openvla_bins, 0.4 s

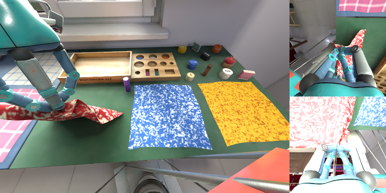R -144 8 156, 4 82 57, 75 35 -56, 0, tips 0 -7 123, 6 0 116, 0 6 123, -9 0 123. L -296 7 144, 2 82 58, -75 -37 55, 3, tips 0 10 120, 4 0 127, 0 -6 128, -2 0 124. Base. Head -22 55. Camera 1103, 0 -57 -82

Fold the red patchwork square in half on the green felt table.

127 127 105 140 126 128 0 128 128 128 128 128 128 128 128 128 128 128 128 128 126 103 139 128 128 0 128 128 128 128 128 128 128 128 128 128 128 128 128 128 128 128 128
